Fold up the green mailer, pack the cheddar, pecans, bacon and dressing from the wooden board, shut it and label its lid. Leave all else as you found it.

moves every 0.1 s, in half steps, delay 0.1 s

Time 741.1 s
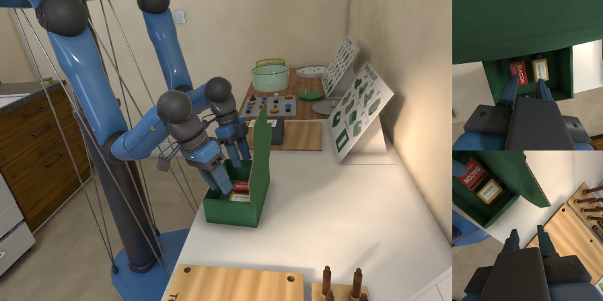C529 R488610407535594502567477429040e411596448 L500622458522596483436501423040e449591530

R583426507496462480500 L537436598495586476500
R585426507496460480500 L537436598493586477500
R577432507496464482500 L535434599493586477500
R547458505497478490500 L533434599493586477500
R514484502 L531438593494580479500
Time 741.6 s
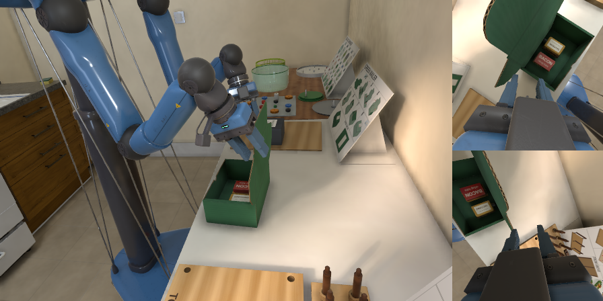C529 R509591409547587512582462457040e428589437 L509604485518589459402516493040e446596549

L517462559496550486500
L504486522
hold
hold
hold
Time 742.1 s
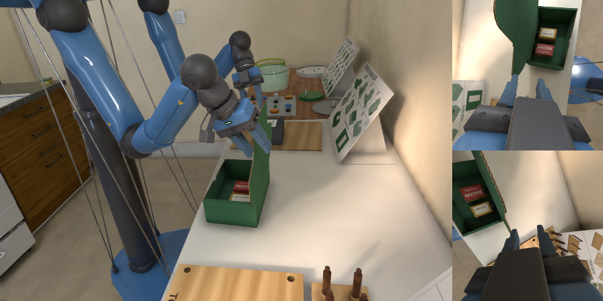C529 R510590409547587513582462458040e430588436 L512597496512587452405525521040e450595552

hold
L502500502
R500500500 L502500500
hold
hold
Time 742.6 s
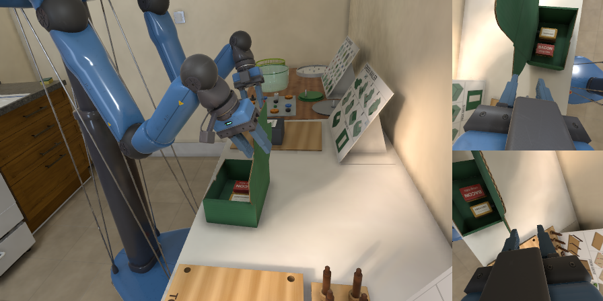C529 R510590409547587513582462458040e430588436 L513597495512587452405524521040e450595551

hold
hold
B497498501
B488493505
B475487510
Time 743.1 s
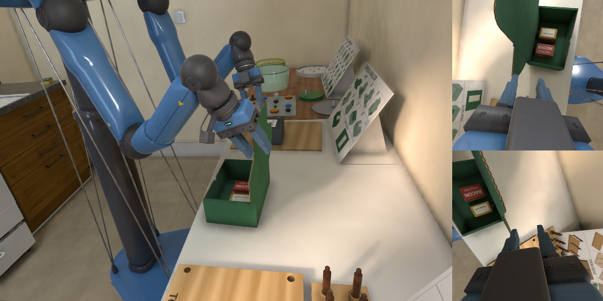C529 R510590409547587513583462458040e430588436 L512597495512587452405524521040e449595551

L490496499 B465482514
B460479516
B461478516
B466481514
L508504499500500500500 B475487511
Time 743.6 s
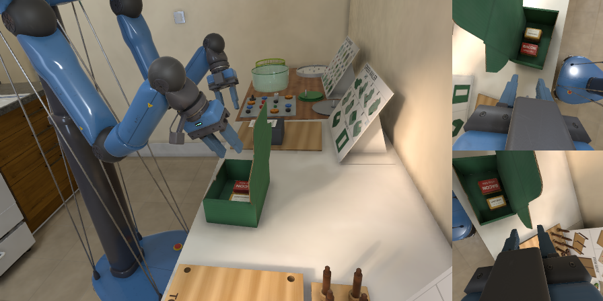C529 R492589412547587516584461463040e413588434 L489597498515587453404525516040e427595551

R514506500500500500500 B488494506
hold
hold
hold
hold
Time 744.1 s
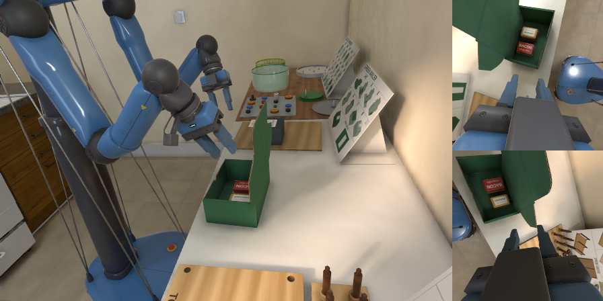C529 R490590413547587516585461464040e407588434 L487598499515587453404525514040e419596550

hold
R503514494503498506500 L542494483502500502500
R523532489504496516500 L597494471504502504500
R560538481505494524500 L621496466509504507500
R582532477505494528500 L619500467511504511500
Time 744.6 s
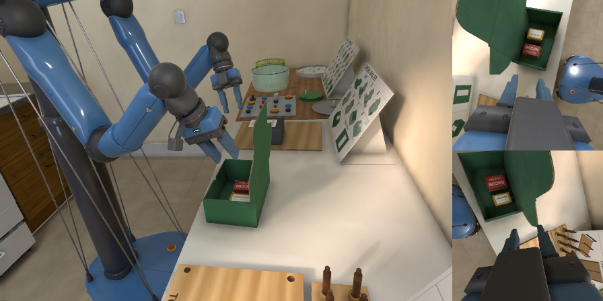C529 R491593411542589518587466465040e410587432 L495596496514588454404523515040e429592546

R555514484504496518500 L607502468514506515500
R513500494 L594502473516508518500
L564498483513506513500
L525496493507502505500
R496498502
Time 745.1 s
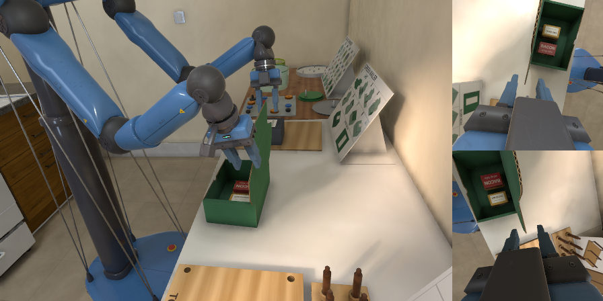C529 R503597408529593522592479467040e422579428 L523597488499594466403507523040e456575535

hold
hold
hold
hold
R500498500
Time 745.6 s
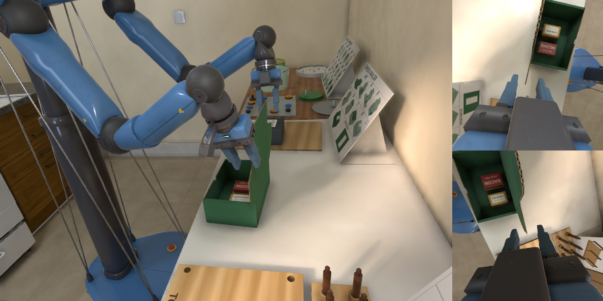C529 R502597408529593522592479467040e422579428 L524597488498594466403506523040e457574535

hold
hold
hold
R502500500
R502502500500500502500
